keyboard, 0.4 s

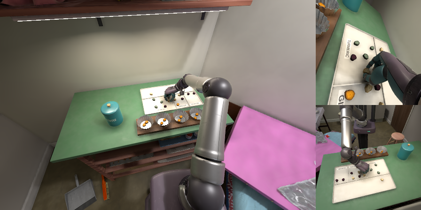R 89 673 659, 0 100 0, -97 0 23, 8, tips 15 31 124, 15 64 125, 6 44 72, -10 40 64, -21 39 57. Base. Camera 691, 0 74 67, 100 0 0

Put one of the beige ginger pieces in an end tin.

> a2 r34 s4 q2 x8 thumb 1 1 0 index 1 -2 0 middle 0 0 -4 ring 0 1 -3 little -1 0 -2
